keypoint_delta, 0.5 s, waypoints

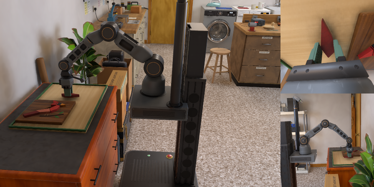R -436 708 1571, 0 100 0, 1 0 -100, 34. Base. Camera 755, 1 41 91, 100 -1 0

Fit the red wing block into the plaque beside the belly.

R487464467519501492479501509 B500500500
